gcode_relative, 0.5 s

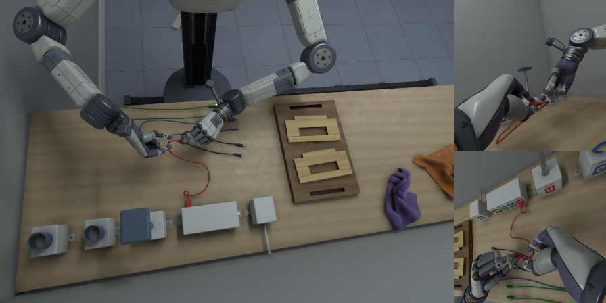R 551 -170 131, -20 86 -48, 74 -19 -65, 8, tips 15 30 124, 15 63 126, 6 43 74, -10 40 66, -21 39 60. L 546 -114 121, 37 -80 -47, -62 17 -77, 0, tips 16 -35 124, 16 -54 126, 7 -45 63, -10 -43 57, -21 -42 51. Base. Camera 826 -111 907, -28 16 -95, 14 98 13

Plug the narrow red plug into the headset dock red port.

T1 G91 G1 X-7.0 Y20.7 Z-13.2 A1.6 B0.8 C-0.7 S8.0
T2 G91 G1 X0.0 Y0.0 Z0.0 A0.0 B0.0 C0.0 S0.5
